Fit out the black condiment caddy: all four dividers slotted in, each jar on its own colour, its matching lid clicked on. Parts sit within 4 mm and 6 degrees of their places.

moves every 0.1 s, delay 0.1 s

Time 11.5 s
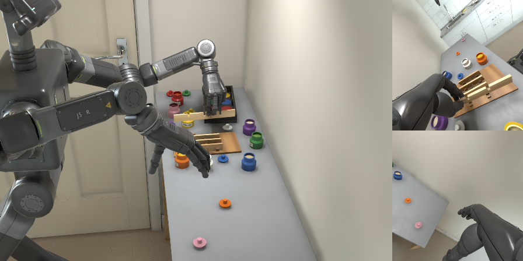C532 R489672482500600500600500508096t515488623i521606624m504606625r487607622l472604602e404622430 L510730650502600493473508596001t514462624i524447626m507444625r490457556l478458551e436705660

L505498530500480500500
L505499530500479499500
L505500529500479499500
L504499529500480500500
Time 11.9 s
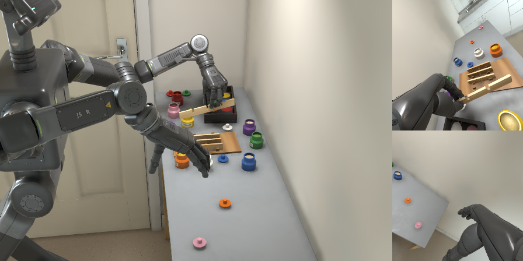C532 R489672482500600500600500508096t515488623i521606624m504606625r487607622l472604602e404622430 L512730662505600493446508584001t514462624i524447626m507445625r490457556l478458551e432705665

L504499530500480500500
L505499529501480500500
L505499530501480499500
L505499529501480499500
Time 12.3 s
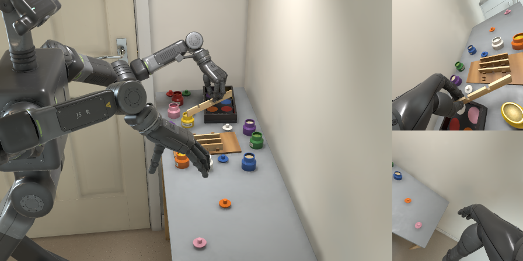C532 R489672482500600500600500508096t515488623i521606624m504606625r487607622l472604602e404622430 L514730675506600495424508565001t514462624i524447626m507445625r490457556l478458551e428705667

L504500529500480500500
L505499529500479500500
L505499529501480500500
L505499528501480500500
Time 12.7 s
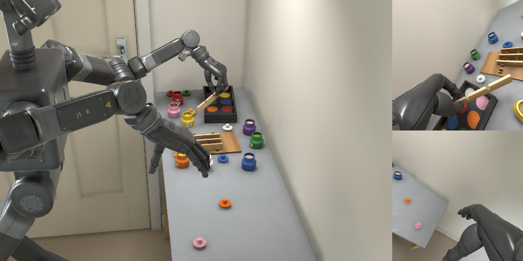C532 R489672482500600500600500508096t515488623i521606624m504606625r487607622l472604602e404622430 L517730687507600497409508540001t514462624i524447626m507445625r490457556l478458551e426704669

L505499529501480500500t504486495m499506497
L505500529501480500500
L505501528501481499500
L504506522501484499500
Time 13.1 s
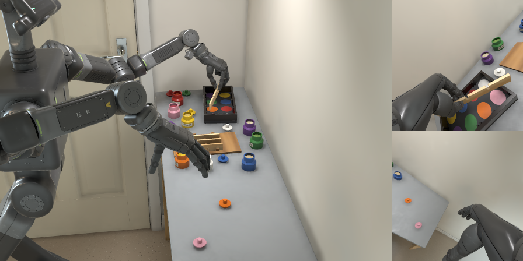C532 R489672482500600500600500508096t515488623i521606624m504606625r487607622l472604602e404622430 L519730699508600500401507513001t515462624i524447626m506445625r490457556l478458551e426703671

L503510516501488500500
L501513508500493500500
L500511503
hold
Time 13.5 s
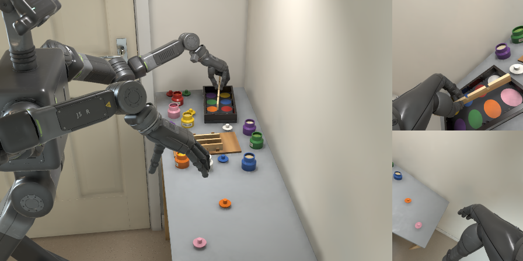C532 R489672482500600500600500508096t515488623i521606624m504606625r487607622l472604602e404622430 L520734705508600501400508498001t515462624i524447626m506445625r490457556l478458551e426703670

hold
L500499499
hold
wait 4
L500500499500495501500
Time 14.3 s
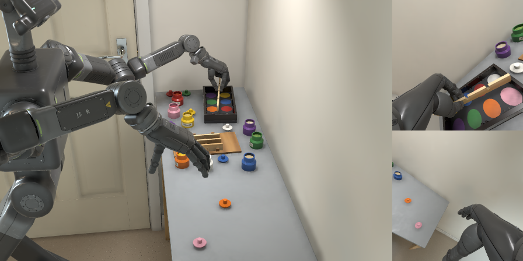C532 R489672482500600500600500508096t515488623i521606624m504606625r487607622l472604602e404622430 L520736705508600502400508498001t515462624i524447626m506445625r490457556l478458551e426704670

L500501499499491502500
L500502498499493502500
L500502499
L499504499500499500500
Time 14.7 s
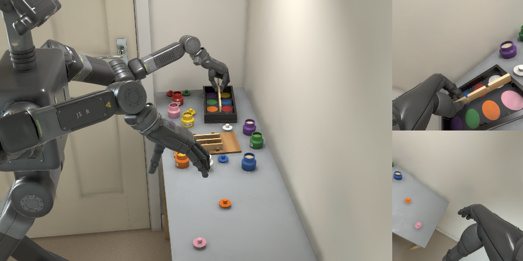C532 R489672482500600500600500508096t515488623i521606624m504606625r487607622l472604602e404622430 L520737705506600501401506489001t515462624i524447626m506445625r490457556l478458551e426705669

L499505500
L500503499
L500502499
L499503500498500500500
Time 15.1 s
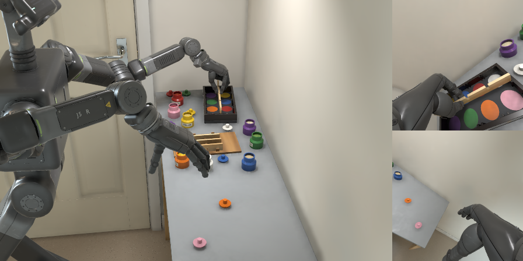C532 R489672482500600500600500508096t515488623i521606624m504606625r487607622l472604602e404622430 L520738705506600501401506489001t515462624i524447626m506445625r490457556l478458551e425705669

L499504501497500500500i499507497
L500503500497500500500
hold
hold
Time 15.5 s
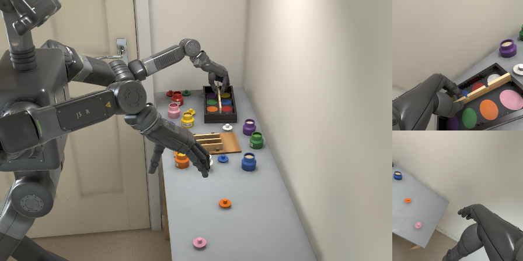C532 R489672482500600500600500508096t515488623i521606624m504606625r487607622l472604602e404622430 L520740705506600498401506488001t515462624i525447626m506445625r490457556l478458551e426705669

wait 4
Lt502493498i499504499m500503499
Lt501500500i500501500m500501500
Lt500501500i500499500m500499500
Lt500501500i500498500m500498500
Lt500501500i500497500m500497500
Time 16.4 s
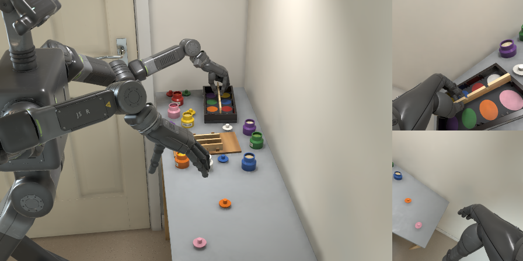C532 R489672482500600500600500508096t515488623i521606624m504606625r487607622l472604602e404622430 L520740705506600497401506489004t514464625i525446626m506444625r490457556l478458551e426705669

Lt500502500i500497500m500497500
Lt501504500i499494500m500497500r500502504l500502503
Lt501503500i499495499r500501504l500501503
Li499497499r500502507l501502506
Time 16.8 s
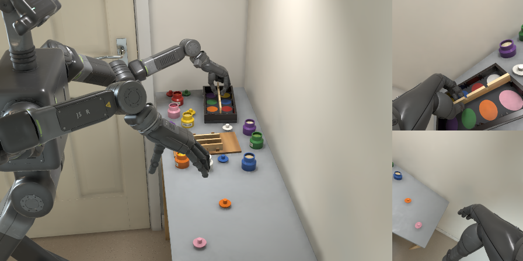C532 R489672482500600500600500508096t515488623i521606624m504606625r487607622l472604602e404622430 L520740705506600497401506489011t515467625i525441626m507440625r490458558l478459552e426705669

Ll501500504
L499494500r500500503l500500503
L499486500r500500502l500500502
L498483496501502502500r500500502
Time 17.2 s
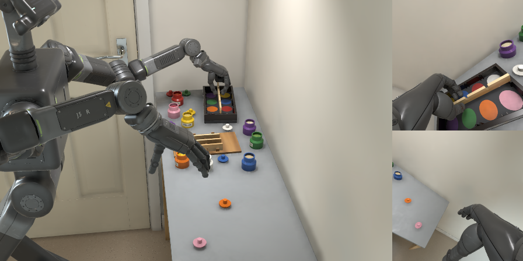C532 R489672482500600500600500508096t515488623i521606624m504606625r487607622l472604602e404622430 L520739705506600497401506488013t515467625i524439625m507439625r490459563l478460557e426705669

L496488488501505507500
L494496482501506510500r500500502l500500501
L495500481501506510500
L496505486501505507500l501501501
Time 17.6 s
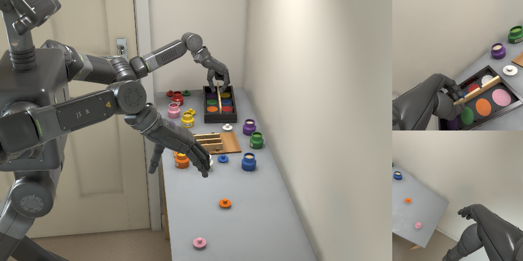C532 R489672482500600500600500508096t515488623i521606624m504606625r487607622l472604602e404622430 L518735700496600499400496495013t515468625i524439625m507439625r490459566l478460559e427703669

L498509493501503504500
L499513498
L499515500
L499516500
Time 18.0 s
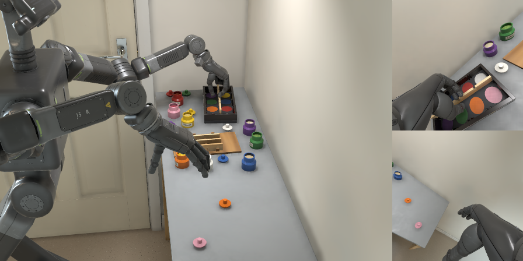C532 R489672482500600500600500508096t515488623i521606624m504606625r487607622l472604602e404622430 L517739697491600500400491498013t515468625i524440625m507439625r490459566l479461560e428703668

L499515501
L499513501
hold
Li500498501
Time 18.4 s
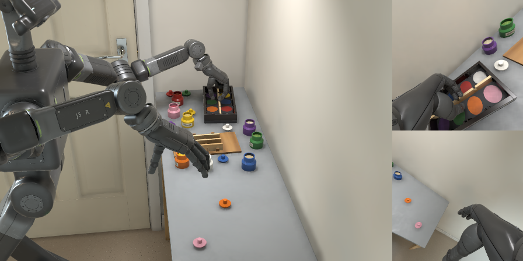C532 R489672482500600500600500508096t515488623i521606624m504606625r487607622l472604602e404622430 L517742697492600500400492498012t515468625i524441624m507440625r490459566l479461560e428704668

Li500497502
hold
L499503500t500502500i500494502m500498501
L499499500i500493501m500498500
L500492500i501493501
L501484500i501494501
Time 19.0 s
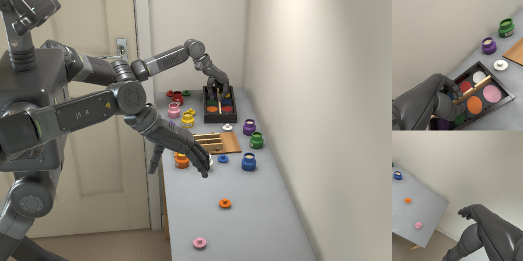C532 R489672482500600500600500509096t515488623i521606624m504606625r487607622l472604602e404622430 L517742697491600500400491498017t515469625i523437626m507438625r490459566l479461560e428704668

L500481495500503499500t500498500i501502500m500501500
L498486484500508499500i500505499
L497492474500513499500
L497496467500517498500m500501500
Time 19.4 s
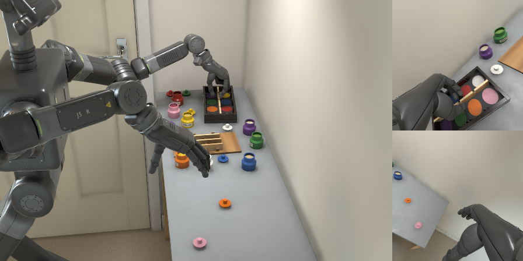C532 R489672482500600500600500508096t515488623i521606624m504606625r487607622l472604602e404622430 L517736693492600501400492505015t515468625i524438626m507439625r490459566l479461560e428704668

L497498464499520498500
L497500464499520498500
L497500464499520498500
L496500464499520498500
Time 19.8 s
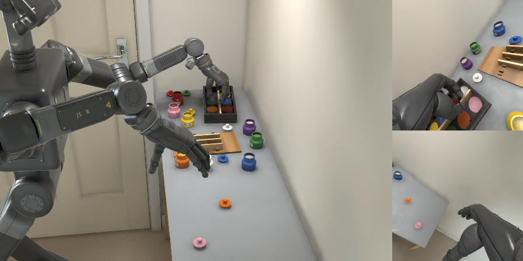C532 R489672482500600500600500508096t515488623i521606624m504606625r487607622l472604602e404622430 L516736679496600502406495533013t515468625i524439625m507439625r490459566l479461560e426707667

L496499464498519498500
L497499464498519498500
L497499464498520498500
L497499464498520499500
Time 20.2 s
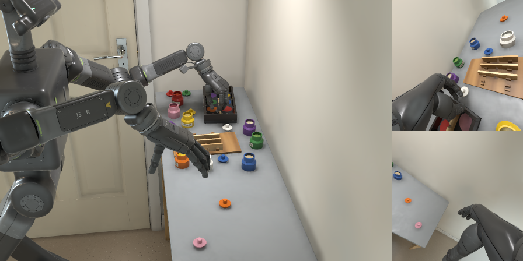C532 R489672482500600500600500508096t515488623i521606624m504606625r487607622l472604602e404622430 L515736664499600501418499558013t515468625i524439625m507439625r490459566l479461560e426710664

L497499464498519499500
L497499464498519498500
L497499464498520498500
L497499464498520499500
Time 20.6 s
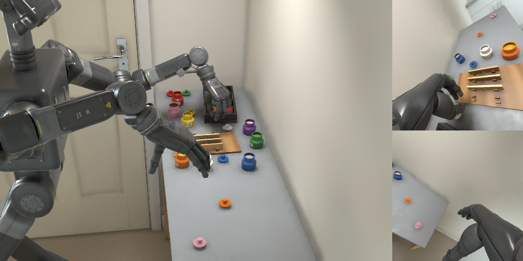C532 R489672482500600500600500508096t515488623i521606624m504606625r487607622l472604602e404622430 L514736649501600499437502578013t515468625i524439625m507439625r490459566l479461560e429711661

L497499465498520499500
L497500465498520499500
L497500465498519500500
L498500465497519500500
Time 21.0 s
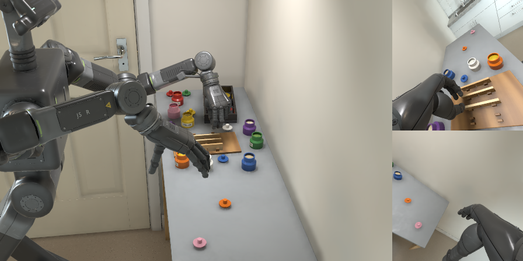C532 R489672482500600500600500508096t515488623i521606624m504606625r487607622l472604602e404622430 L513736634502600496463505593013t515468625i524439625m507439625r490459566l479461560e433712656

L497503469498517499500
L498508476498513499500
L498511485499508500500
L499511494499504500500
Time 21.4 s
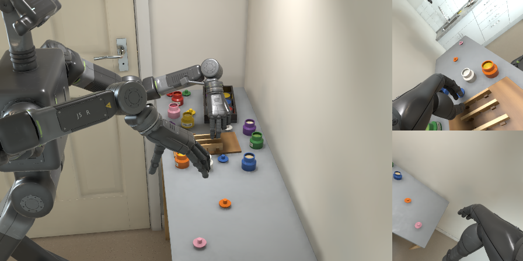C532 R489672482500600500600500508096t515488623i521606624m504606625r487607622l472604602e404622430 L513738621502600493484507598013t515468625i524439625m507439625r490459566l479461560e438712650

L499508499
hold
hold
hold
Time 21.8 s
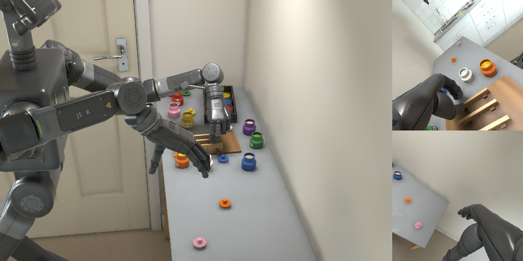C532 R489672482500600500600500508096t515488623i521606624m504606625r487607622l472604602e404622430 L513741621502600492486508599013t515468625i524439625m507439625r490459566l479461560e438713649

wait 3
L499508501
L499515502500500501500t500496500i500503500m500502500
L499517501t500494500i500505500m500505500
L500512501t500494500i500505500
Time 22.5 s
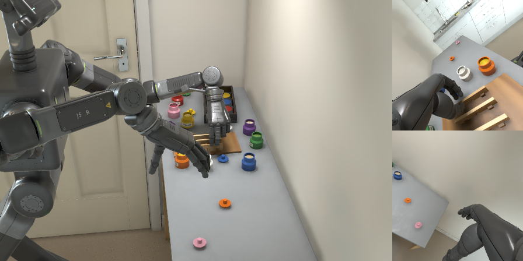C532 R489672482500600500600500508096t515488623i521606624m504606625r487607622l472604602e404622430 L513745621501600492486508599010t515466625i524441625m507440625r490459566l479461560e438713649

L500507500t500494500i500505500m500505500
Lt500499499i500506500m500505500
Lt500495498i499502499m500501499r500500499
L499500500t501489496i499503498m499503498r500500497l500500498
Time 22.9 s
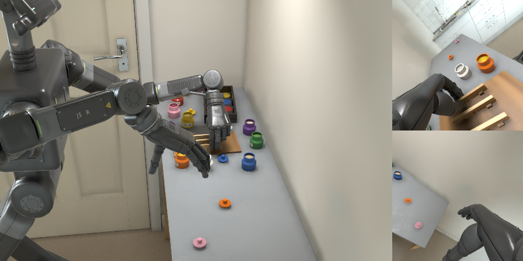C532 R489672482500600500600500508096t515488623i521606624m504606625r487607622l472604602e404622430 L513748621501600492486508599003t515463625i524445626m507445626r490459566l479461560e438714648

Lt502483494i498504497m499504497
Lt502486495r500500497l501500497
Li499507497m500506497r500500497
Li499507498r500500497l501499497
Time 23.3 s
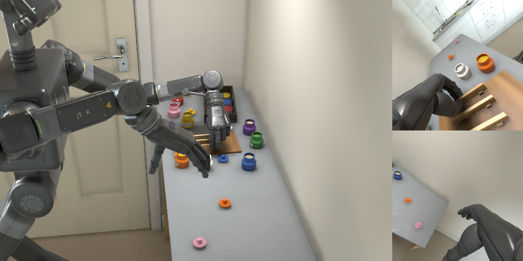C532 R489672482500600500600500508096t515488623i521606624m504606625r487607622l472604602e404622430 L513748621501600492486508599001t515461624i523444625m506444625r490460563l479461557e438714648

Lr500500497
L500497500
L500494500r500500497l500500498
L499489500
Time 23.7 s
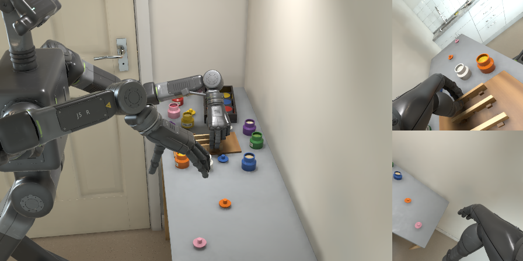C532 R489672482500600500600500508096t515488623i521606624m504606625r487607622l472604602e404622430 L513747621501600492486508599001t515461624i524445626m507444625r490460560l479460554e438714648

L499485500
L500481501r499499498l500499499
L500477502
L499471504500497500500
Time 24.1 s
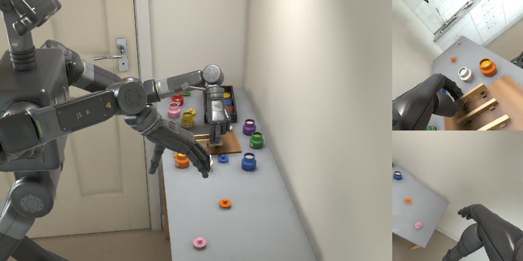C532 R489672482500600500600500508096t515488623i521606624m504606625r487607622l472604602e404622430 L513741621501600492486508599001t515461624i524444626m507444625r490459557l479459552e438713649

L499469508500493500500t501488496r500499499l500499499e500497504
L500476514500487500500
L500487519500483500500
L499495522500480500500r500498499
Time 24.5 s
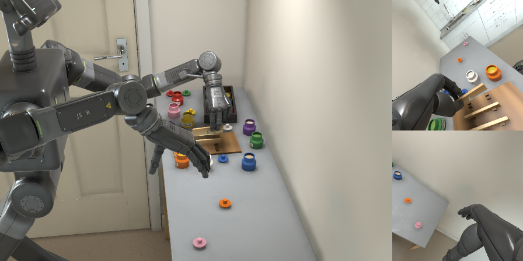C532 R489672482500600500600500508096t515488623i521606624m504606625r487607622l472604602e404622430 L513731624502600493473508596001t515461624i524445626m507444625r490458556l478458551e439711651

L499498522500480500500
L500499521500480499500
L500499522500480499500
L500500522500480500500
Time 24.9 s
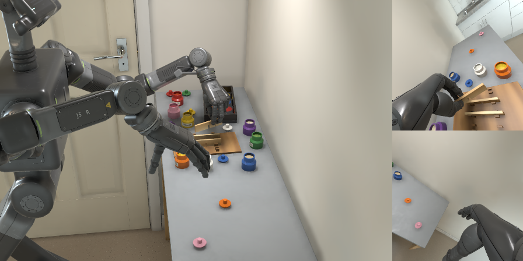C532 R489672482500600500600500508096t515488623i521606624m504606625r487607622l472604602e404622430 L513730633504600493447508584001t515461624i524445626m507444625r490457556l478458551e432714655

L500499522500480500500
L500500521501480500500
L500500521501480500500
L500499521500480500500
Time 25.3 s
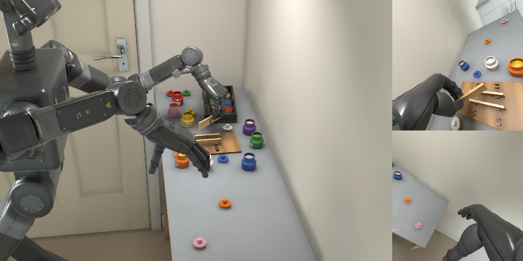C532 R489672482500600500600500508096t515488623i521606624m504606625r487607622l472604602e404622430 L513730642506600496425507565001t515461624i524445626m507444625r490457556l478458551e426716658

L500499521500480499500
L500500522501480500500
L500499521501480500500
L501499521500480500500
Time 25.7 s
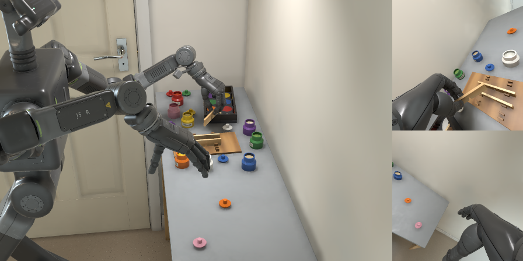C532 R489672482500600500600500508096t515488623i521606624m504606625r487607622l472604602e404622430 L513730651507600498409507541001t515461624i524445626m507444625r490457556l478458551e421718660

L501499521500480499500
L500500521501481500500
L500499521501481500500
L500499521500480500500
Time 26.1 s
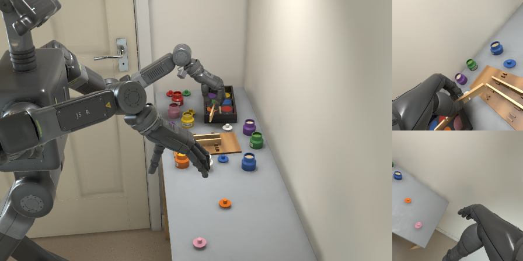C532 R489672482500600500600500508096t515488623i521606624m504606625r487607622l472604602e404622430 L513730660508600500401508514001t515461624i524445626m507444625r490457556l478458551e418720660

L501500521500480500500e500504495
L501500521501480500500
L501499521501480500500
L501499521501480500500
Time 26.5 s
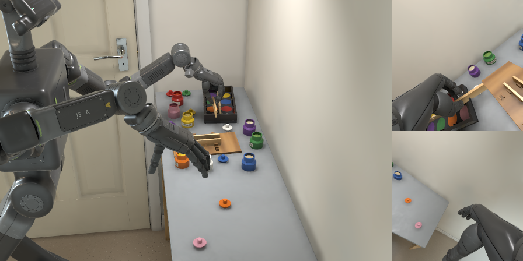C532 R489672482500600500600500508096t515488623i521606624m504606625r487607622l472604602e404622430 L514730669507600503401508485001t515461624i524445626m507444625r490457556l478458551e418721659

L500499521500480500500
L500500521500480500500
L501500521501480500500
L501499521501480500500
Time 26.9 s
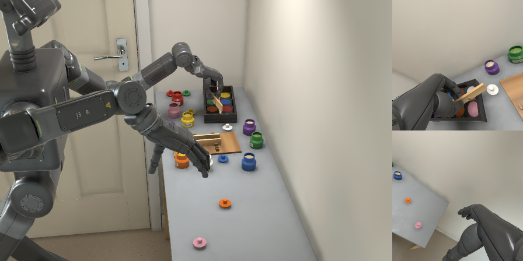C532 R489672482500600500600500508096t515488623i521606624m504606625r487607622l472604602e404622430 L514730678506600504410508458001t515461624i524445626m507444625r490457556l478458551e420721658

L501499521500480500500
L500499521500480501500
L501499521501480501500
L501499521501480500500
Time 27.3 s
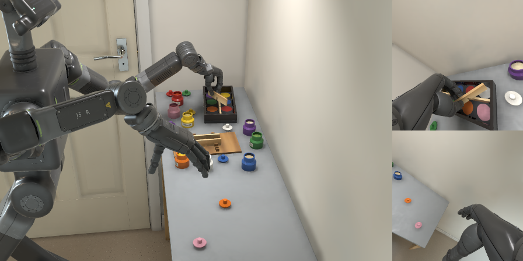C532 R489672482500600500600500508096t515488623i521606624m504606625r487607622l472604602e404622430 L514730687504600506425507434001t515461624i524445626m507444625r490457556l478458551e424720656

L501499522500480500500
L500500522500480500500
L500499521501480500500
L501499520501480500500
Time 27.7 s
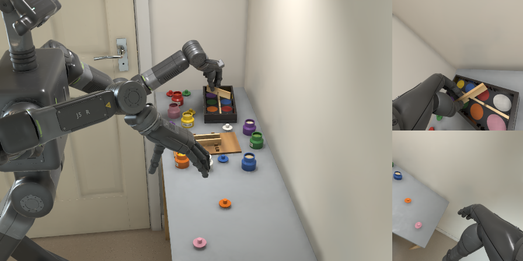C532 R489672482500600500600500508096t515488623i521606624m504606625r487607622l472604602e404622430 L514730696502600507447507415001t515461624i524445626m507444625r490457556l478458551e429716655

L501499521500480500500
L501499522500480501500
L500500521500480501500
L500500521501480500500
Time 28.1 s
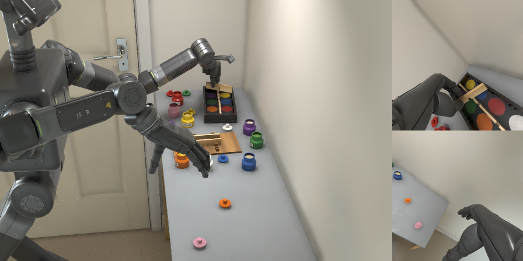C532 R489672482500600500600500508096t515488623i521606624m504606625r487607622l472604602e404622430 L514730705499600508474507404001t515461624i524445626m507444625r490457556l478458551e436711654

L500502520501481500500
L501506517500485500500
L500510512500489500500
L499512507500493500500
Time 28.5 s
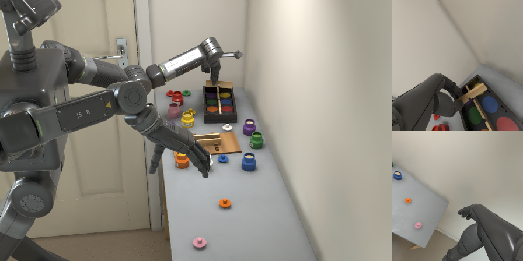C532 R489672482500600500600500508096t515488623i521606624m504606625r487607622l472604602e404622430 L515732712497600507498507400001t515461624i524445626m507444625r490457556l478458551e443703653

L499510503
L500506501
hold
hold
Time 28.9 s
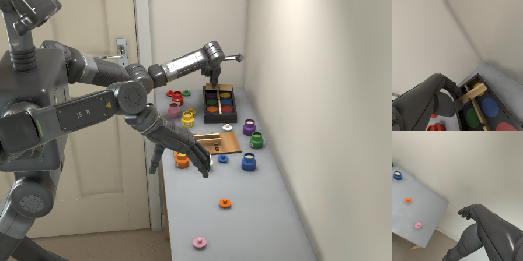C532 R489672482500600500600500508096t515488623i521606624m504606625r487607622l472604602e404622430 L515736714497600507502507400001t515461624i524445626m507444625r490457556l478458551e445701653

hold
hold
Lt502488496i498507497m499507497
hold
hold
